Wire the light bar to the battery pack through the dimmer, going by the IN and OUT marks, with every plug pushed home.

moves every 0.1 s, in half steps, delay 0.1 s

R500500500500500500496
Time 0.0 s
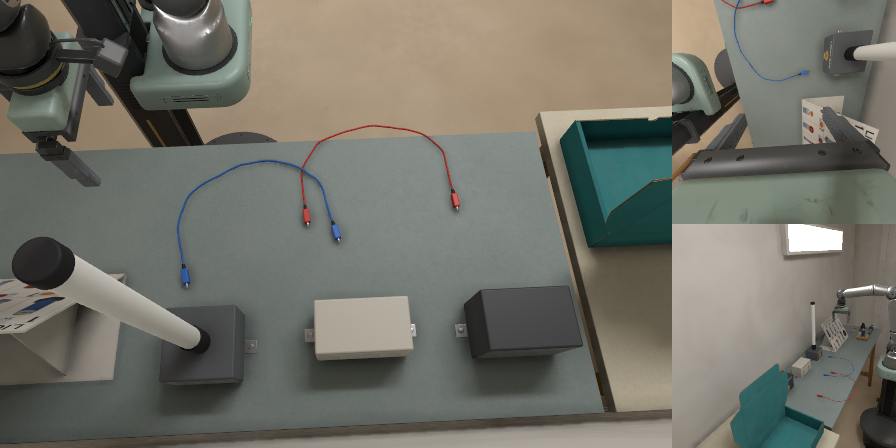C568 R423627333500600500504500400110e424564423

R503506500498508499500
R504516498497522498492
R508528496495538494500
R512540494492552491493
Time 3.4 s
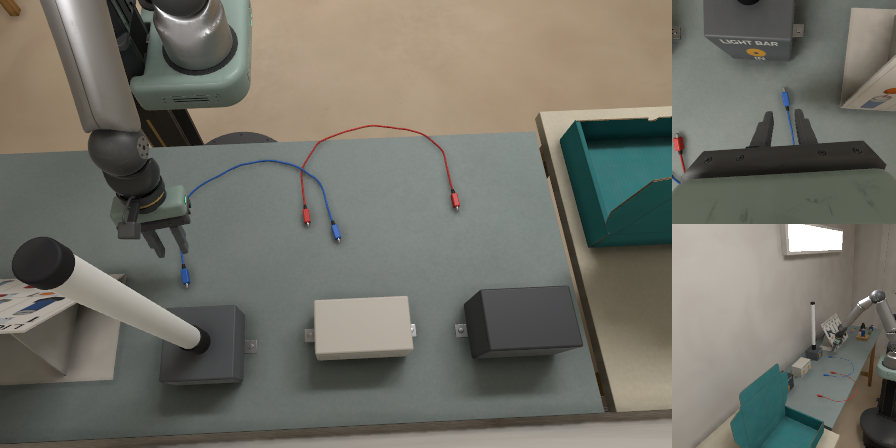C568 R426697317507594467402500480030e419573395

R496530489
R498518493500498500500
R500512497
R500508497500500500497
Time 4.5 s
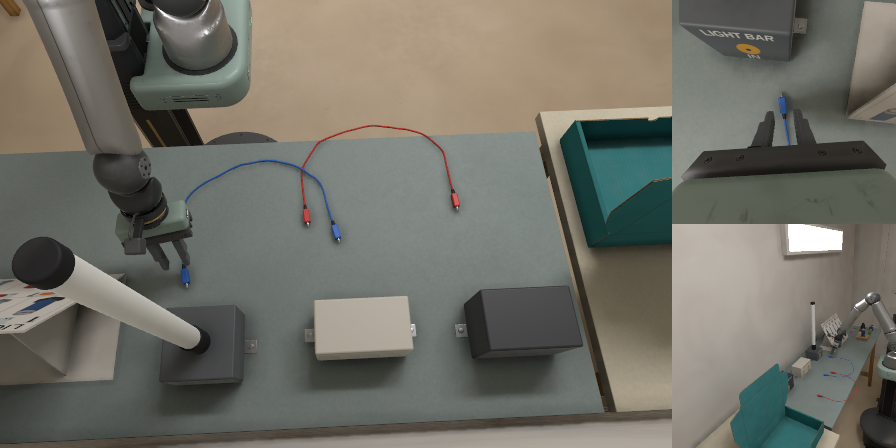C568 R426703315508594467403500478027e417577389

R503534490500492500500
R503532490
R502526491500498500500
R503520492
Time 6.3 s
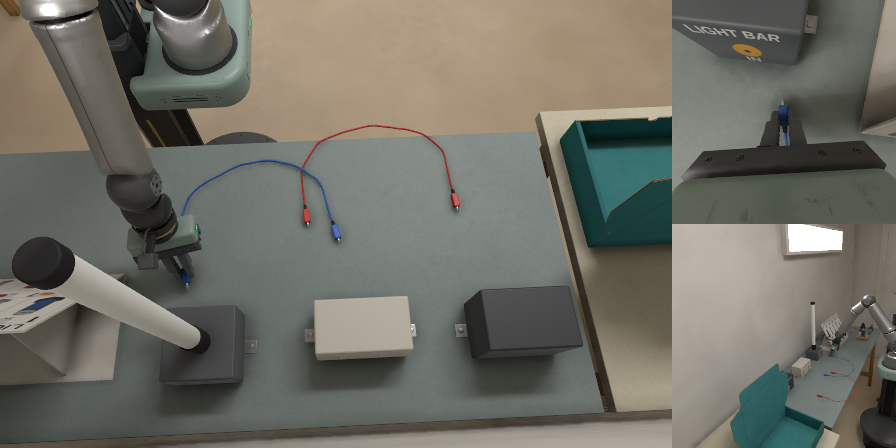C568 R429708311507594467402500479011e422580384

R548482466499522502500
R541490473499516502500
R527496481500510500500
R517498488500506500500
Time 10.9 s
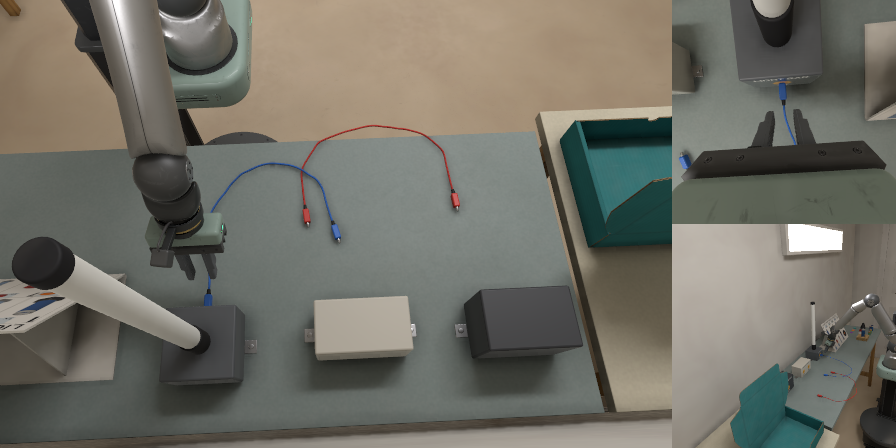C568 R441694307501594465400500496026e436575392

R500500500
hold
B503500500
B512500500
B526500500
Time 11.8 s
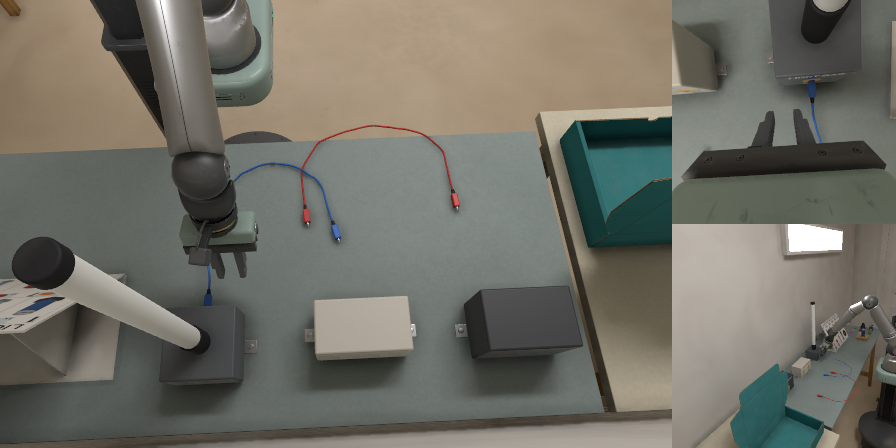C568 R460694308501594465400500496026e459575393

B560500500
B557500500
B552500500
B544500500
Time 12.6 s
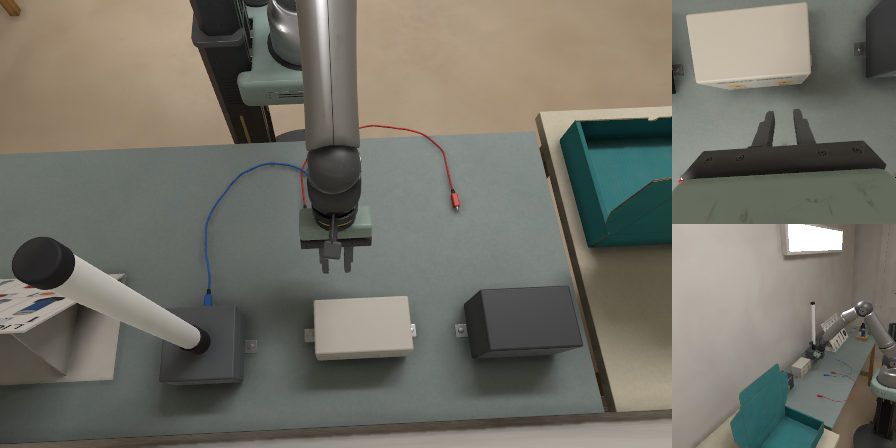C568 R500694309501594465400499496026e495575395

hold
hold
hold
hold
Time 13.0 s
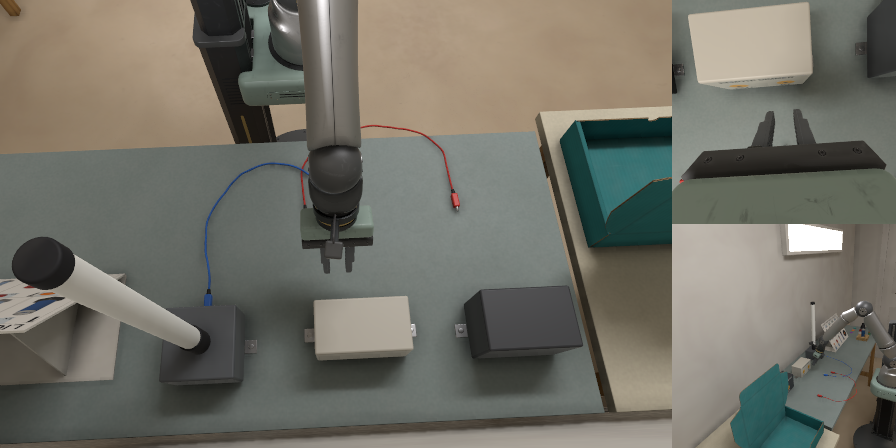C568 R499694309501594465400500496026e495575395

R499506517500496500500
R499512537500492500500
R499516557500488500500
R497522573503484500500
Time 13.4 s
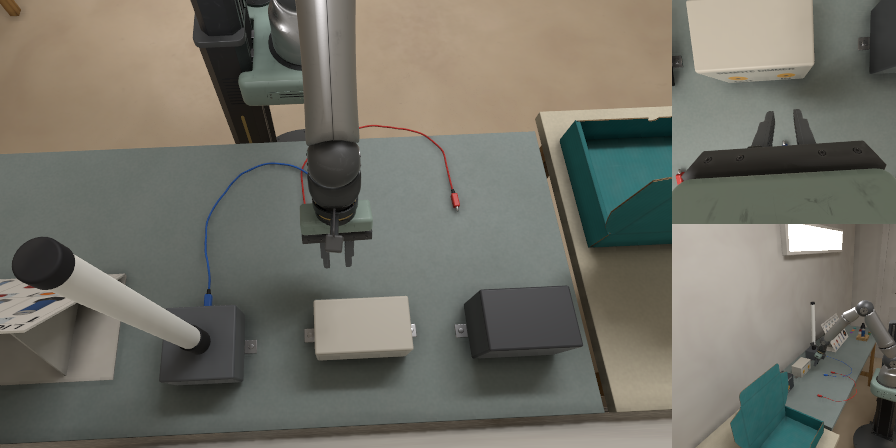C568 R499695315503594466400500491026e493574398

R496524578503484500500
R497524573503484500500
R498518559502488501500
R498512542500492500500
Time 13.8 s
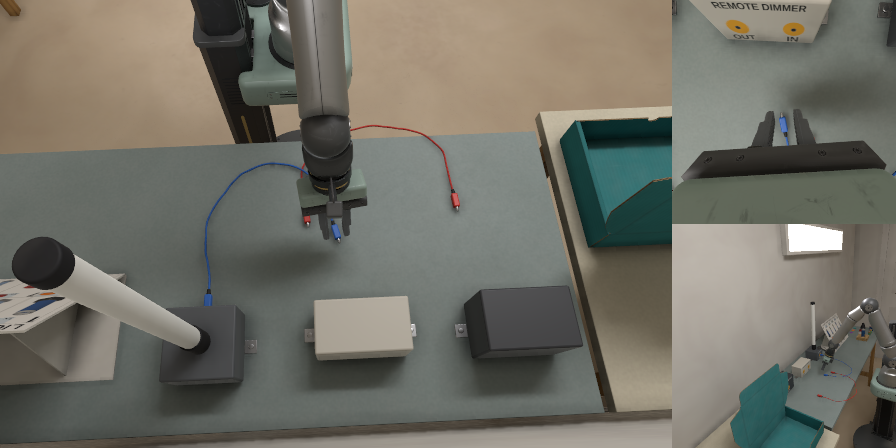C568 R499701331507594468402500479026e488571402

R500508526501494498500
R498506516
R500504510502498501500
R502502507
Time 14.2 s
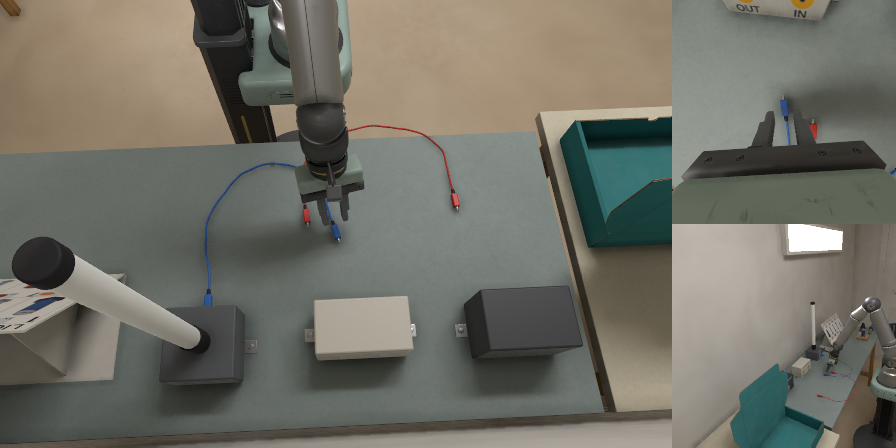C568 R498702337508594468403500476026e486570403

R500500503
hold
hold
hold
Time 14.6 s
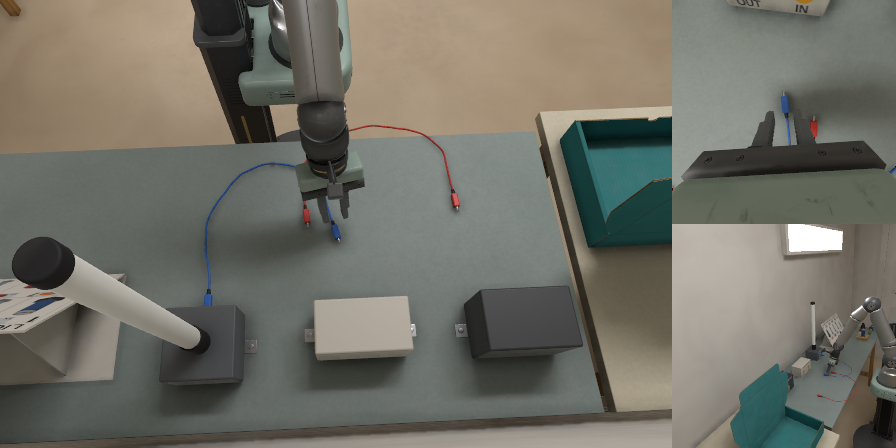C568 R499702337508595469403500475026e486570404

R499516494500496500500
R499530489498492499500
R500536487500494500500
R500534490500496500500
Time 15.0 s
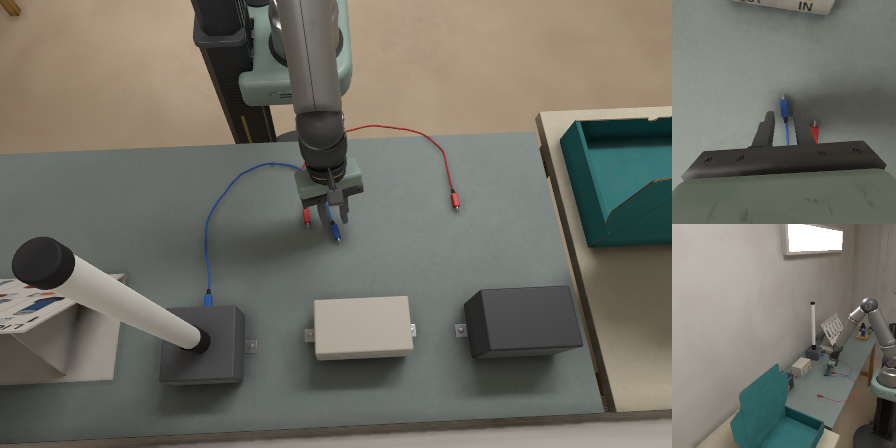C568 R498708335509595469404500472026e484573397

R502528491
R500522493
R504514495
R501508496
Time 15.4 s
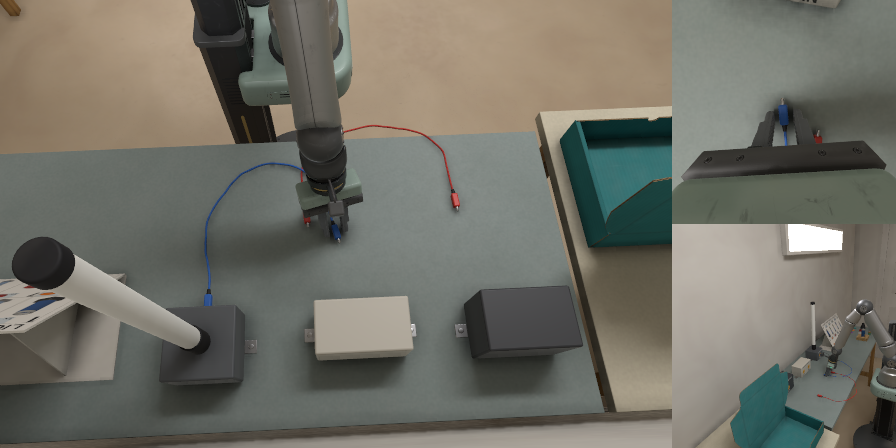C568 R499713334509594469404500471026e484576392

hold
hold
R500500500500500500473
hold
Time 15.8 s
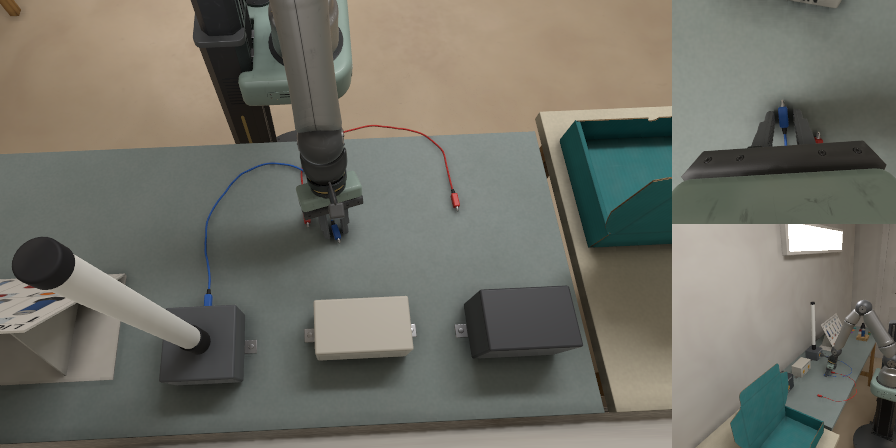C568 R499713334509594469404500471012e484576391

hold
hold
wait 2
R508480496500504500500
R518464486500508500500
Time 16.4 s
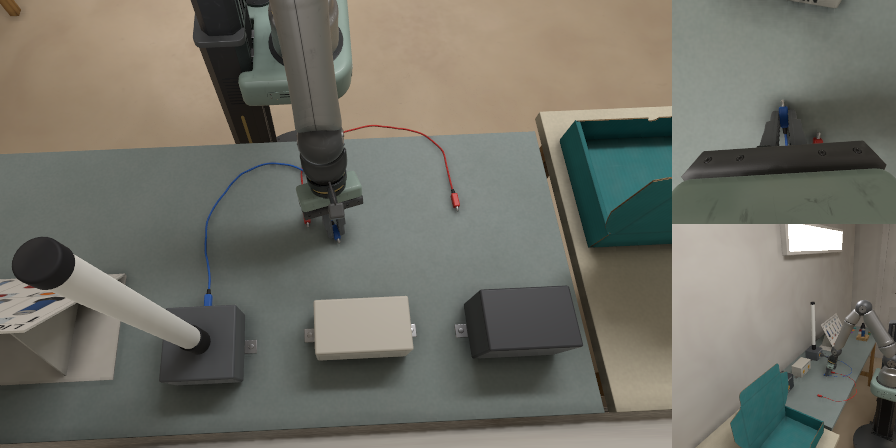C568 R499711333509594469404500472011e485576393

R532464459500512500500
R543476432500514500500
R549484417500516500500
R550488412500518500500
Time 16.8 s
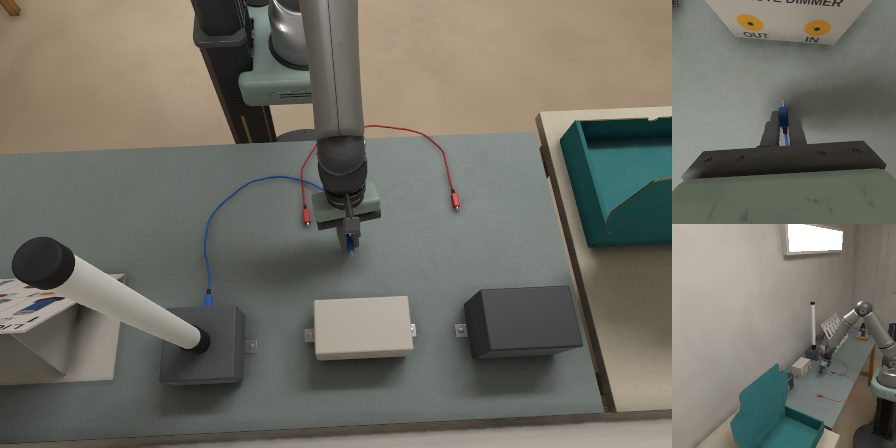C568 R508705320506595468402500482011e497577392

R549494424500516500500
R544498446499512502500
R532498469497506500500
R521500483498504499500
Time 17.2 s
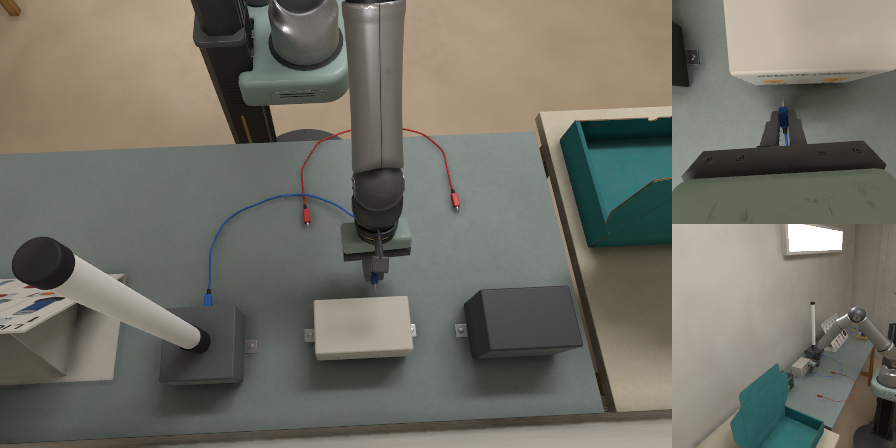C568 R518705307503595467400500491011e508583388

R512500491
R509502495
hold
hold
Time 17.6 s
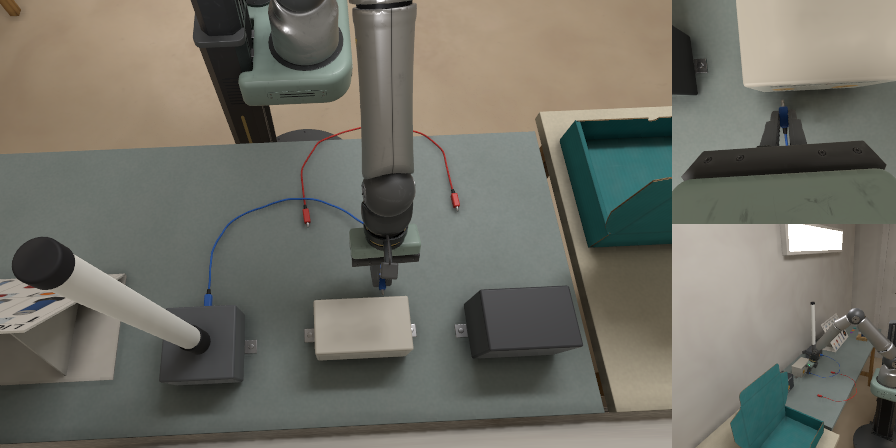C568 R519705306503594467400500493011e509584387

hold
R500498497
R498498493
R496500492
R497500490
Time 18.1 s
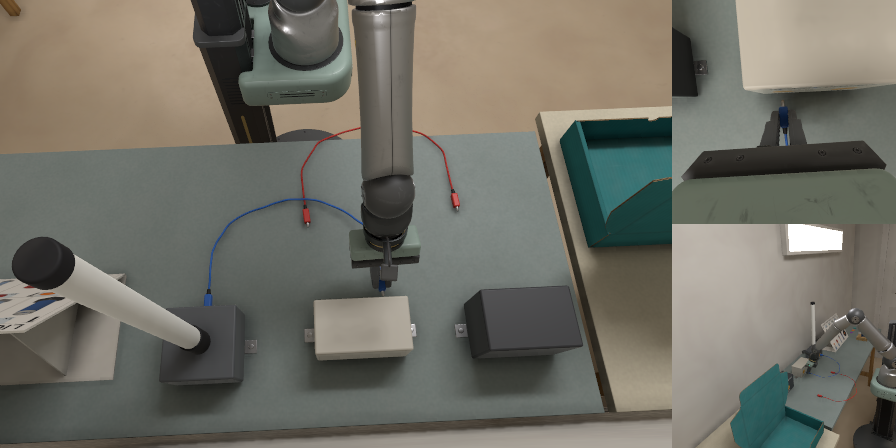C568 R519705305503594467400500492011e509584386

R499498489
R500500487
R500500487
R501500488
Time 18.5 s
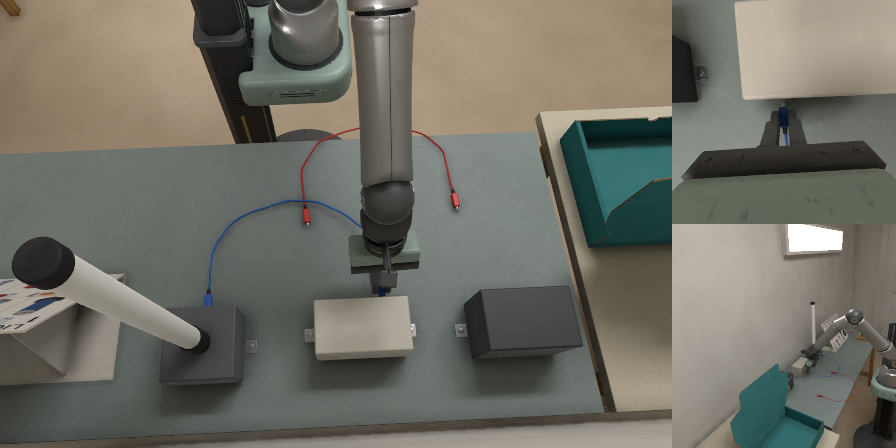C568 R519705302503595468400500492011e509585385

R501498486
R501498483
R500498480
R500498480
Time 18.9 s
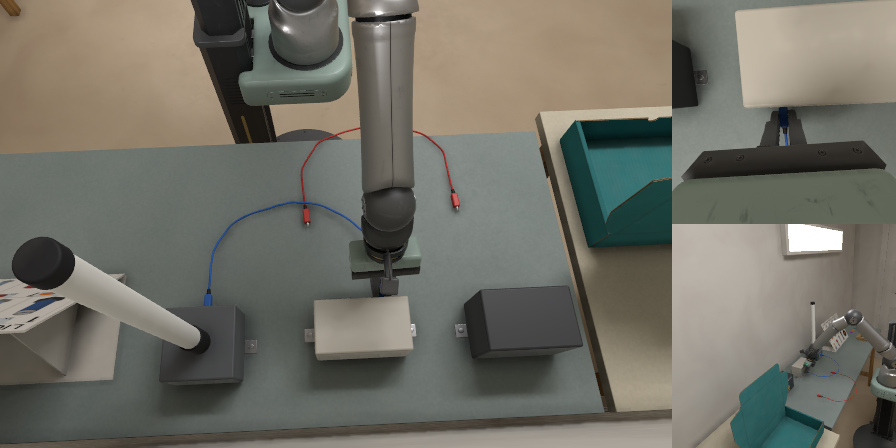C568 R519705300503595469400500492011e509586383

R501498483
hold
hold
R500498490
R501498496
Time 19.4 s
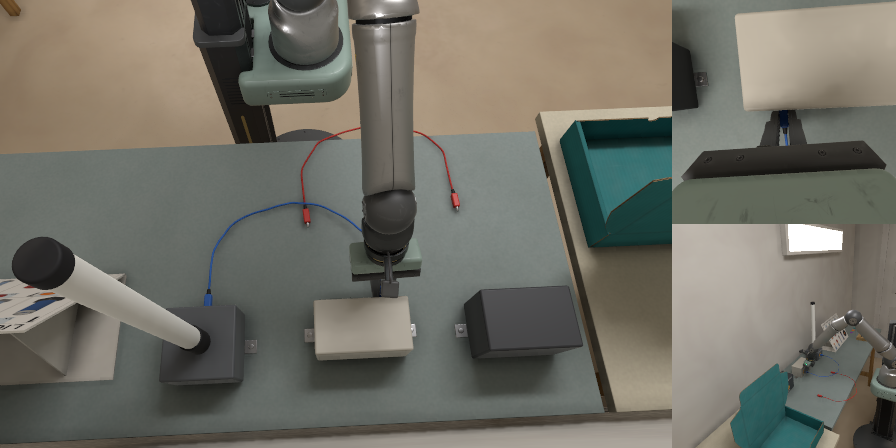C568 R519705300502595469400500493011e509586383

R500498500
R500498503
R499498504
hold
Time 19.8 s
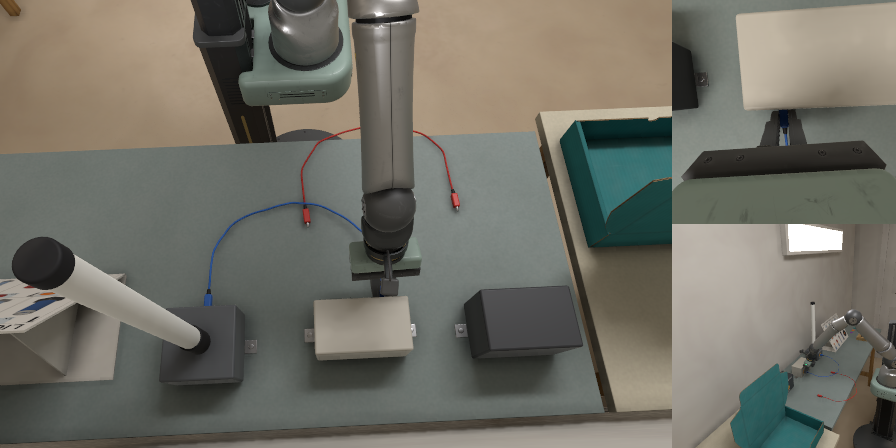C568 R519705300503594467400500492011e509586384

hold
R500500500
hold
hold
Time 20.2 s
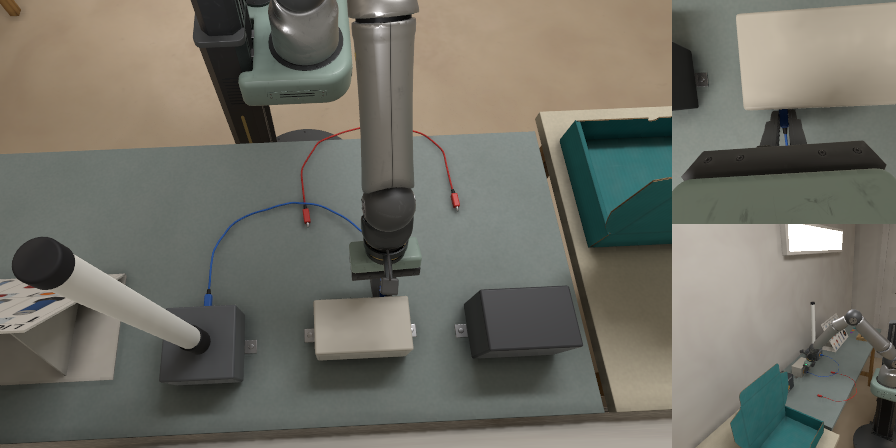C568 R519705300503594467400500492011e509586384

hold
R500500500500500500515
hold
hold
hold
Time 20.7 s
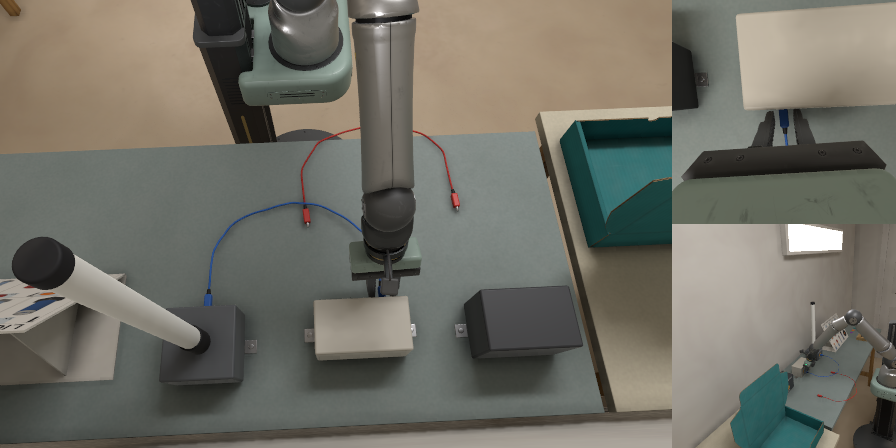C568 R519705300503594467400500492026e509586384

R499492504
R497476513
R490466525
R481470538
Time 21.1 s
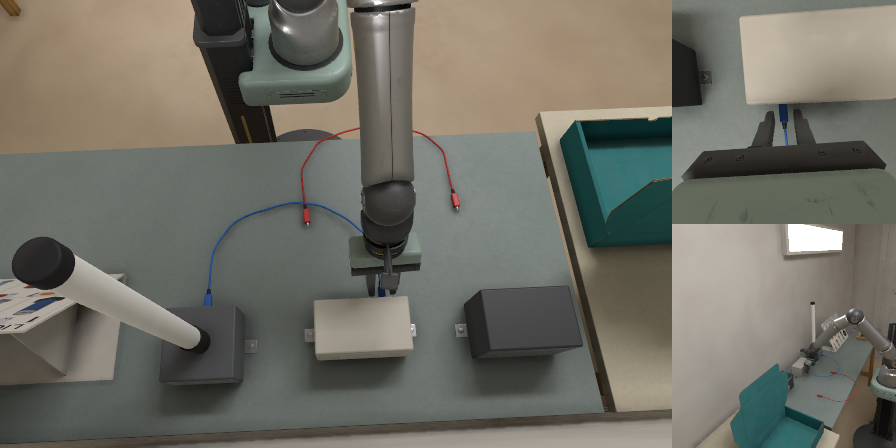C568 R518700303503594467400500492026e508583388

R468480548
R452492562502498501500
R442502572502496501500
R440506575
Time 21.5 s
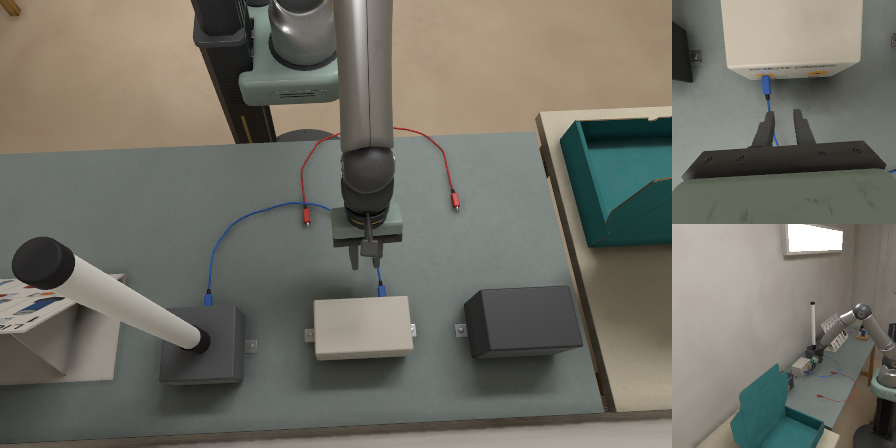C568 R509698316503594467400500491026e501575396

R438508574503496500500
R438508574
R438508574500498500500
R441510570500496500500
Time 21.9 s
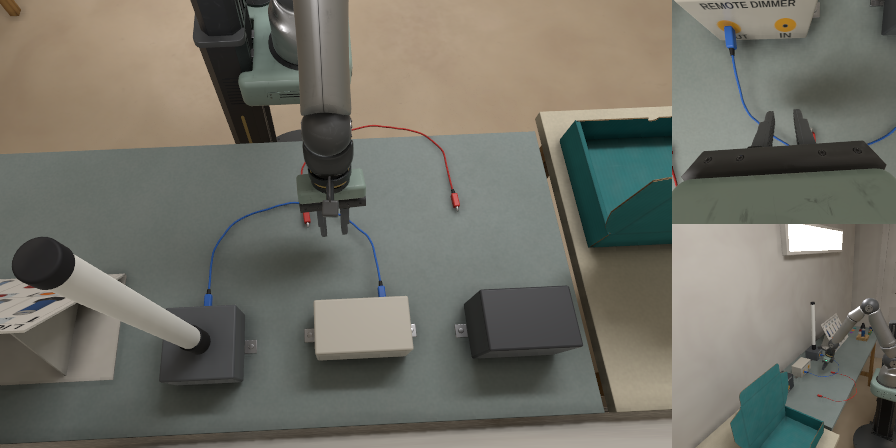C568 R495699333504595468401500489026e490570404

R445510561
R459510547502498501500
R472508534
R481506521
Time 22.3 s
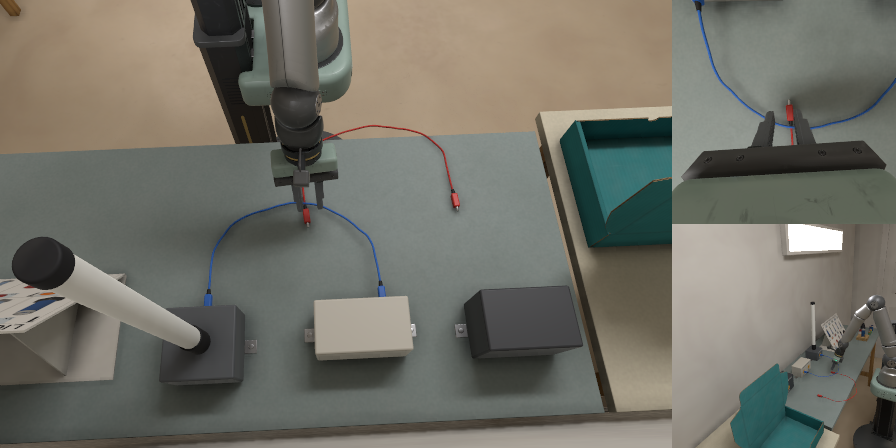C568 R485702344504595468401500487026e482568409

R487504513
R492502507
R498502503
hold
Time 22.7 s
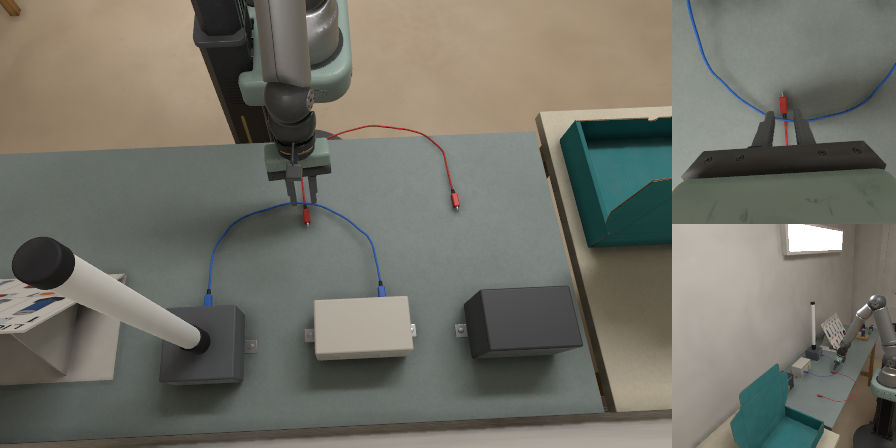C568 R483702346504595468401500487026e481568409

R500500500
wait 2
R501516496500498500497
R503530490
R503536487
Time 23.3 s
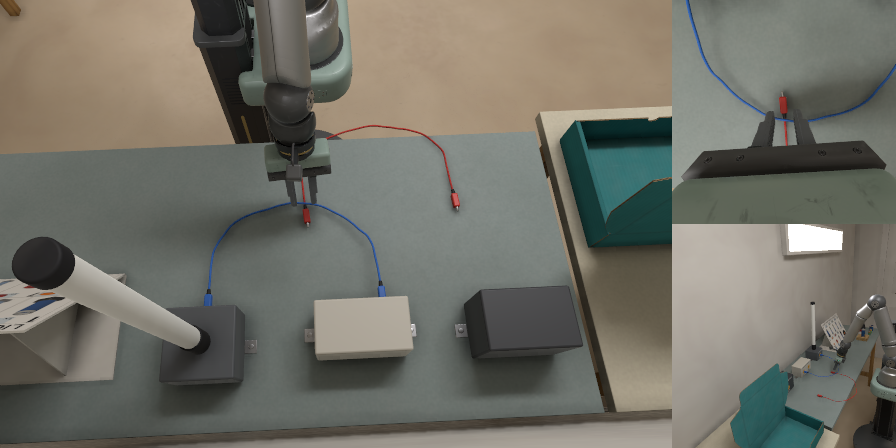C568 R484705345504595469401500486023e480570405

R504532488
R503528490
R502522494500498500500
R501514496
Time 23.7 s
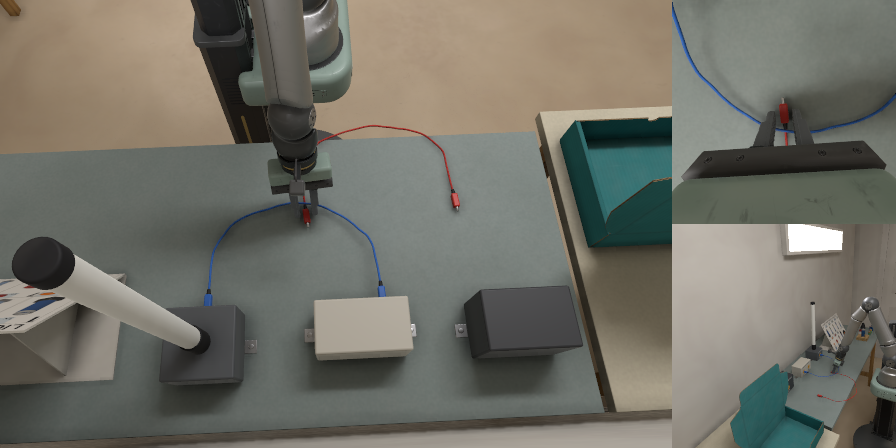C568 R484711343504595469401500486023e478573397

R500508497
hold
hold
R500498500500500500476
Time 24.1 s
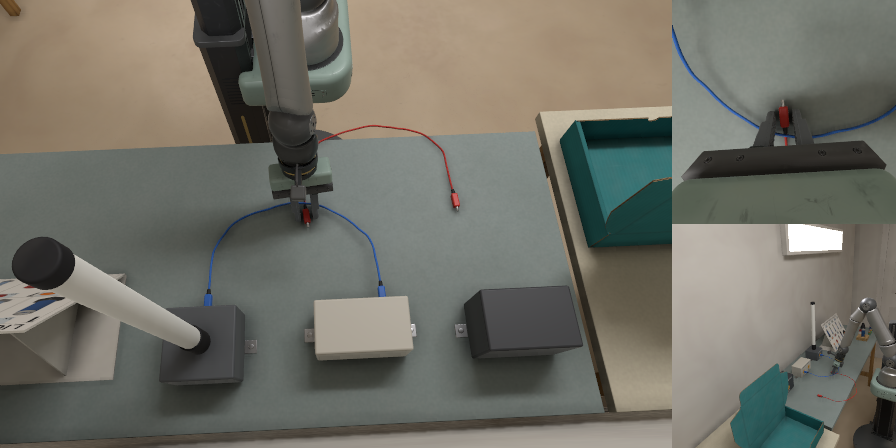C568 R484713342505595469401500485023e477574396

hold
R500500500
hold
hold
hold
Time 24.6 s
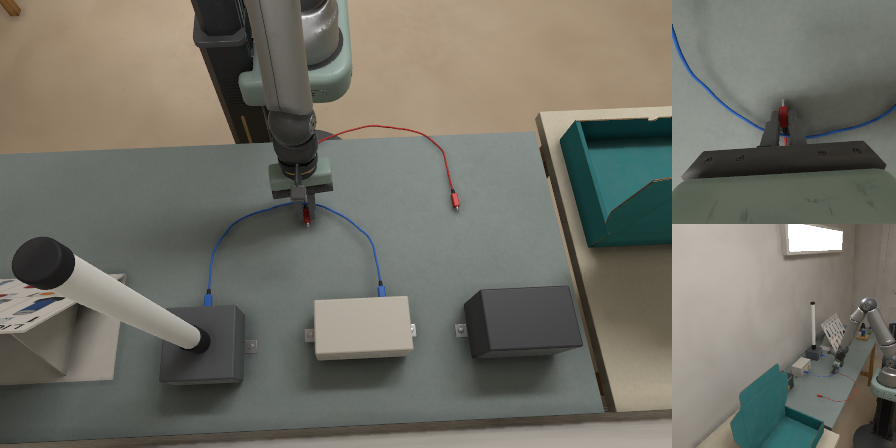C568 R484713342505595469401500485011e477574396

R504482495500502500500
R510466487
R518466463500504500500
R520476437500506500500
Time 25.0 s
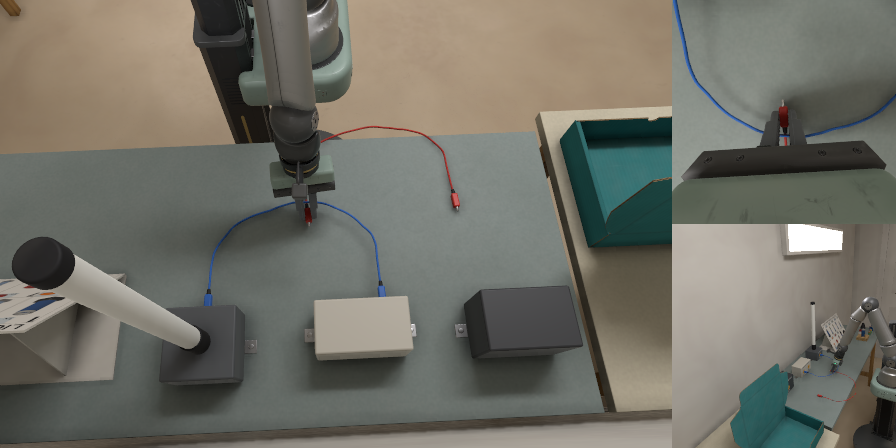C568 R486707338504595469401500487011e482572400

R524486417500506500500
R525490408500506500500
R526492404500506500500
R527494410500506500500
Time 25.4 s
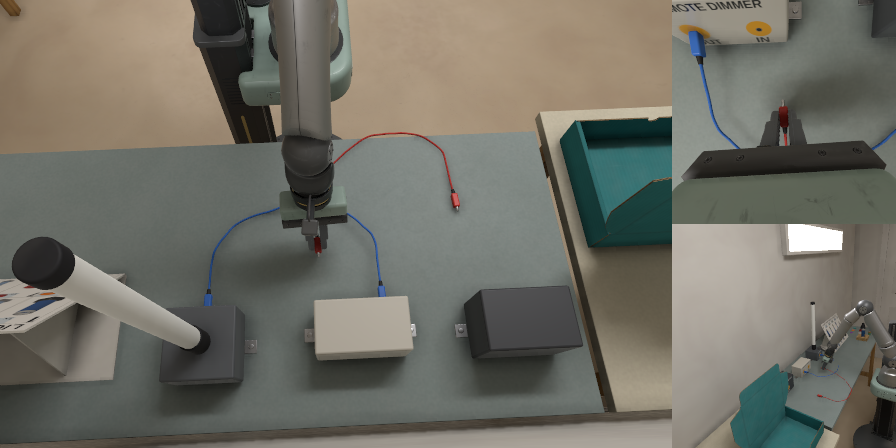C568 R492705319503595469400500492011e492577392

R525496428
R521498450497504500500
R516500469
R513500483
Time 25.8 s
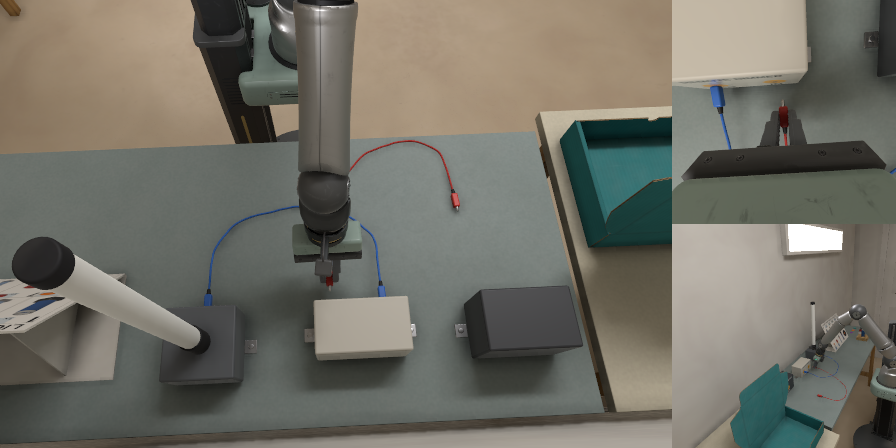C568 R497704307501595468400500495011e497581386

R509500492
R506500495
hold
hold
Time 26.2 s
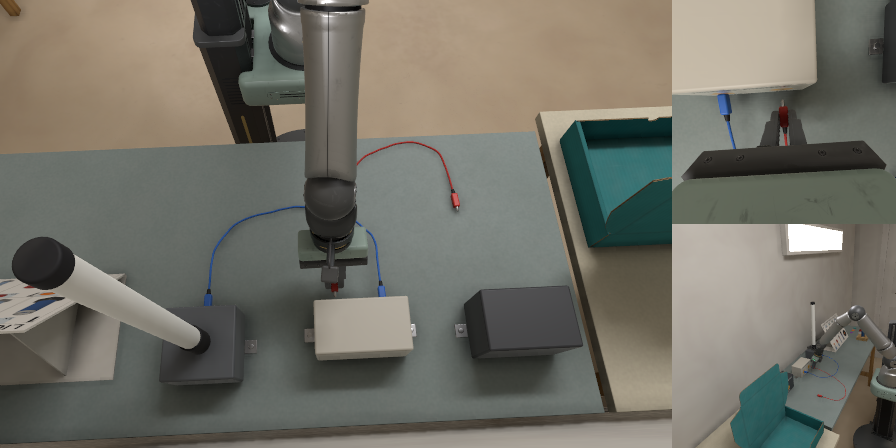C568 R498704305501595468400500495011e498582385

hold
R501500496
R502500491
R502502491
R500500493
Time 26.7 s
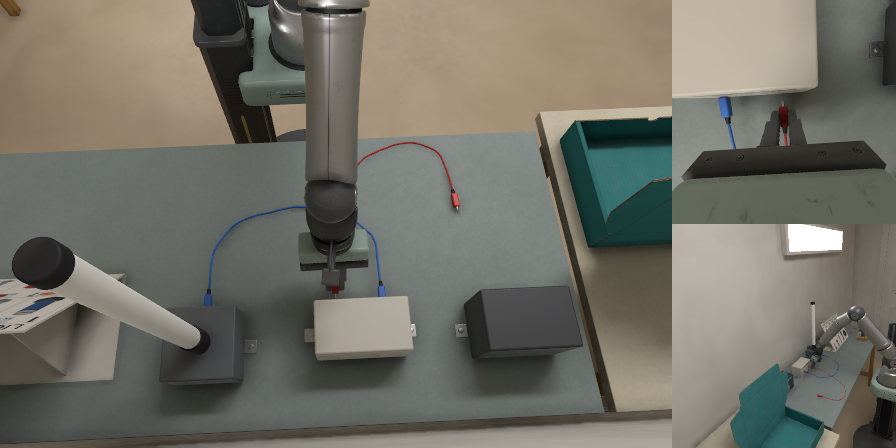C568 R498705304501595468400500495011e498583384

R500500490
R500500487
R501500486
R500500487
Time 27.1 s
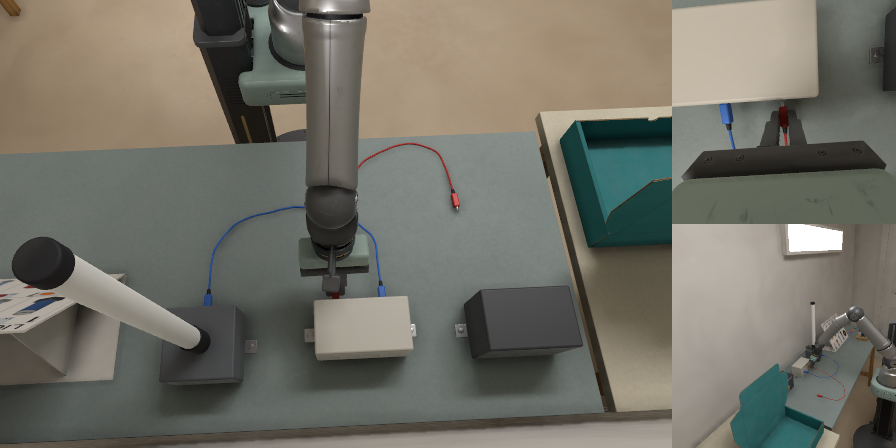C568 R498704301501595469400500495011e499584383

R502500484
R502500481
R501500478498500499500
R502500474
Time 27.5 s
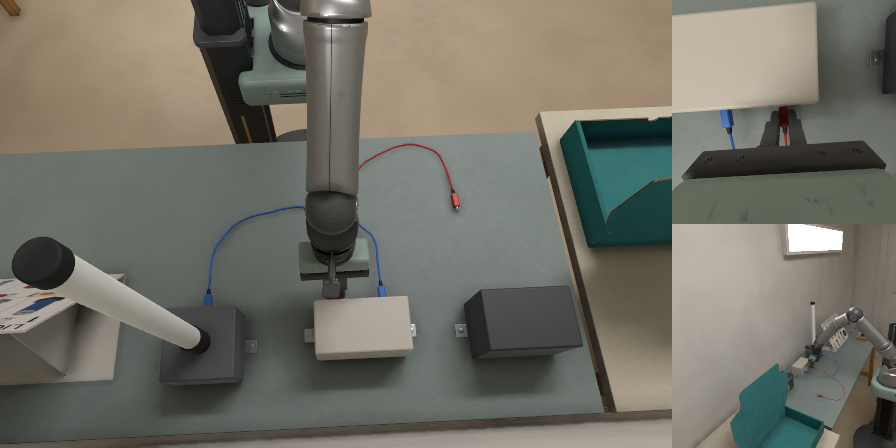C568 R498704300502595470400500495011e499585382

R502500474
hold
hold
R501500488
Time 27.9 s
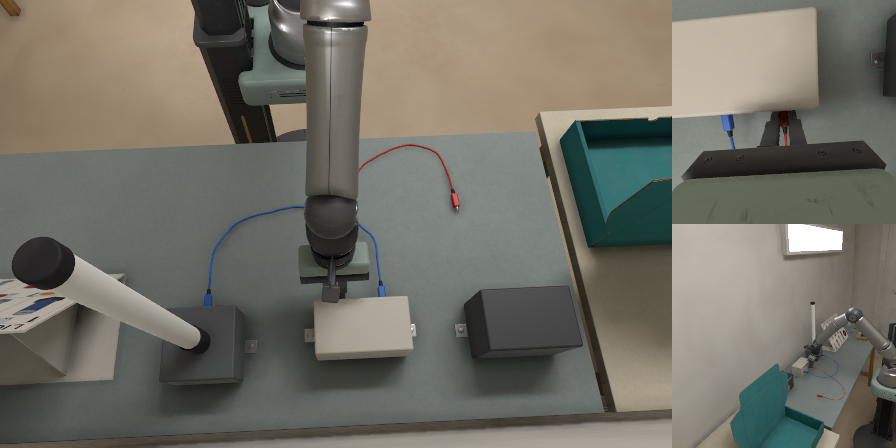C568 R498704299502596471400500495011e499585381

R501500496
R500500500
R500500503
hold
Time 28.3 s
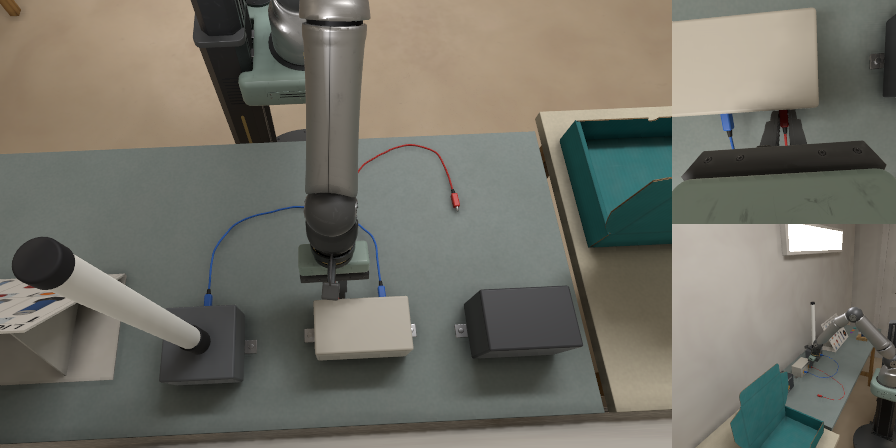C568 R498705299502595468400500495011e498585382

hold
R500500503500500500515
hold
hold
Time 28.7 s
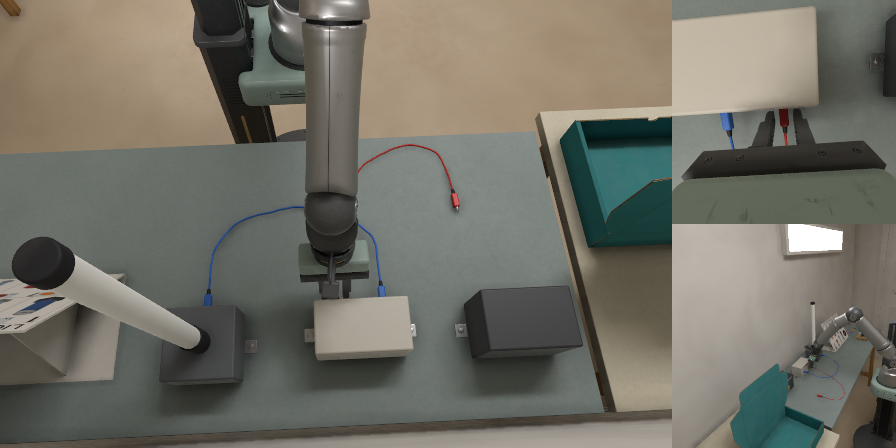C568 R498705300502595468400500495026e498585382

hold
R501490506
R500474513
R509464525
R525468537
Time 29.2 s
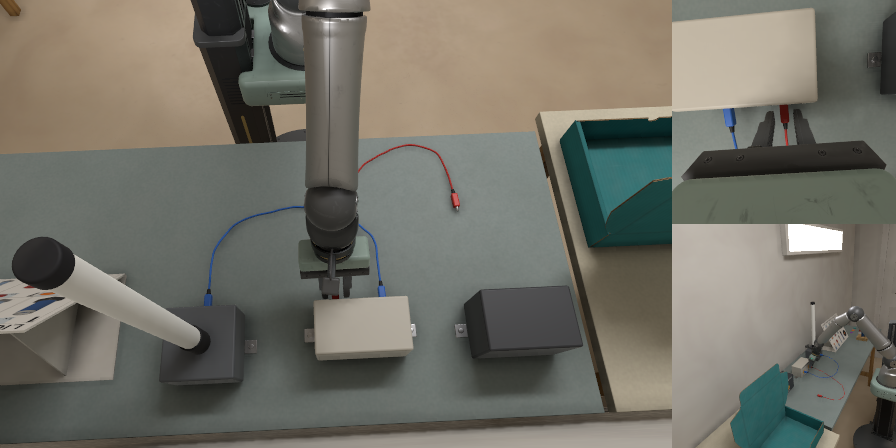C568 R499701302502595468400500495026e499581387

R545478547
R563490556500498500500
R572496561
R575498563500498500500
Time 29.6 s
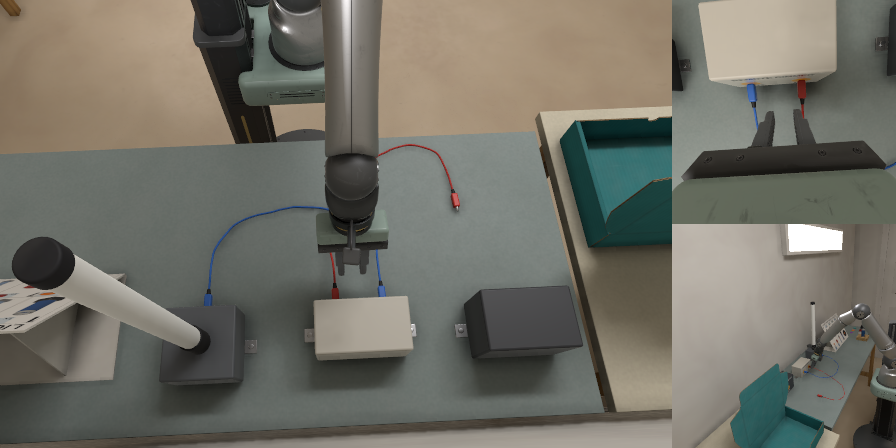C568 R510697313502595468400500494026e505576397

R577502564
R577504564499498502500
R575506563497496500500
R575510563
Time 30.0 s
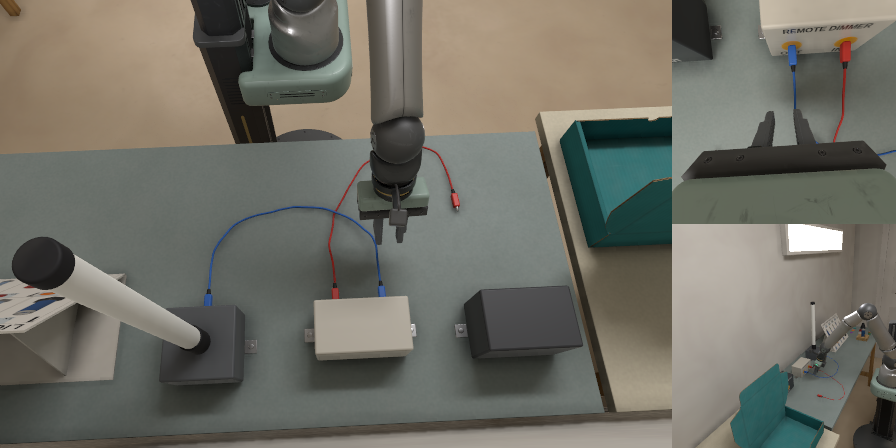C568 R527697327502594467400500492026e514574407

R575512563500498500500
R577514564500498500500
R575512563500498500500
R572512561500498500500
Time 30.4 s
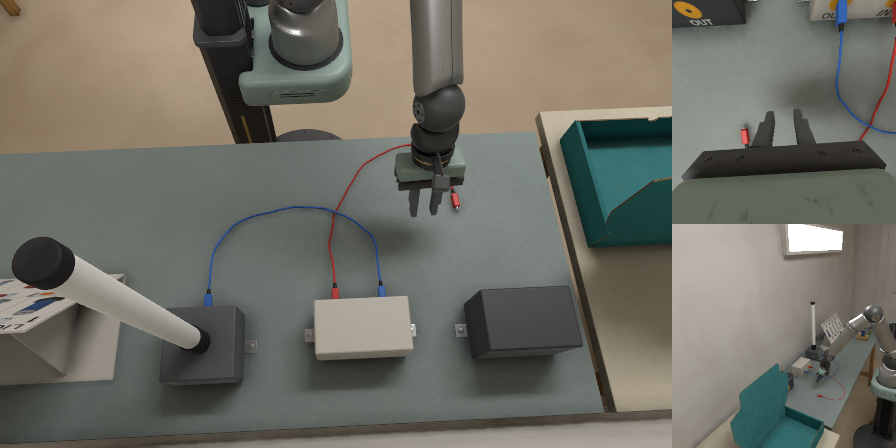C568 R544700341503594466400500491026e524575417

R564512554
R549508541500498500500
R534506528
R521504519
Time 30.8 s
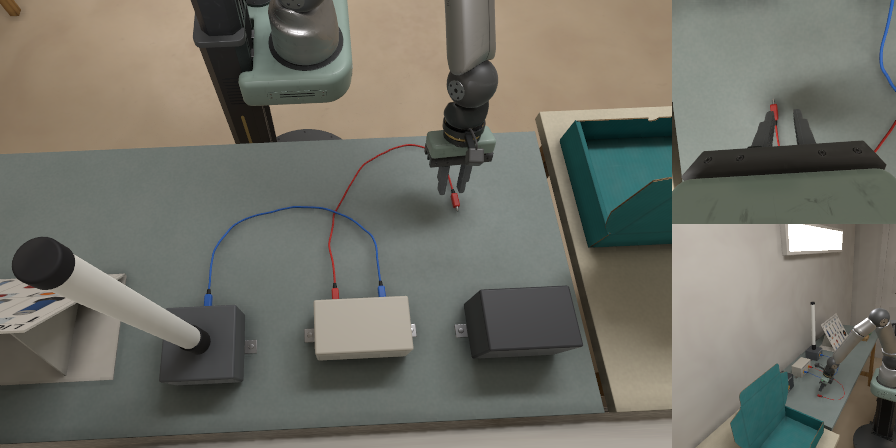C568 R557702352504594466401500489026e530577424

R513502510498498499500
R508500506
R505500504500500500500
hold
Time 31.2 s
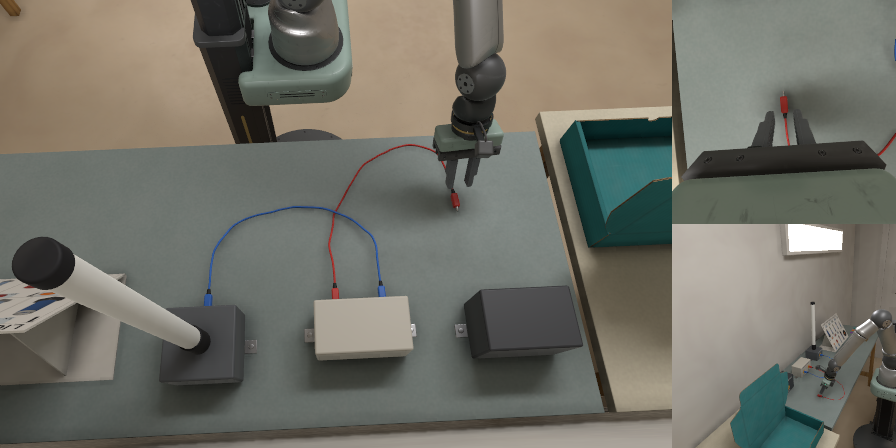C568 R559702354504594466401500489026e531577426

hold
hold
R499516494
R499530489500498500500
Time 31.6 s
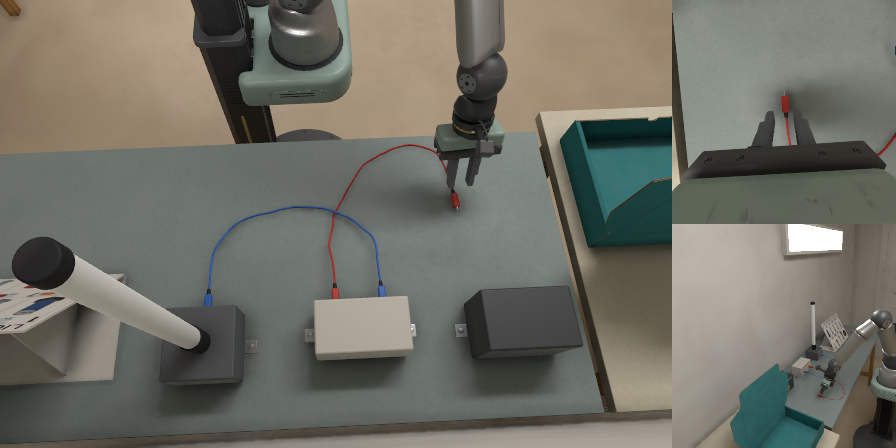C568 R559703354504594466401500489026e532578425

R500536487
R499532489
R500528490
R502522491
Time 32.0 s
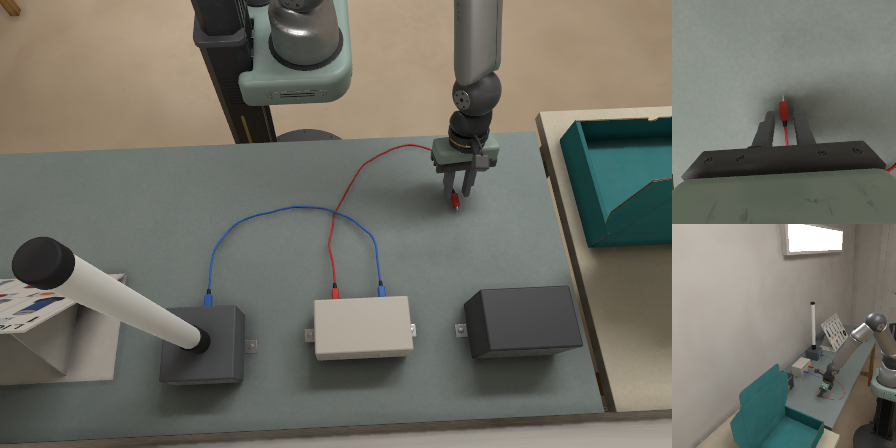C568 R559711351504594466401500488026e536581419

R501514496
R500506497
hold
hold
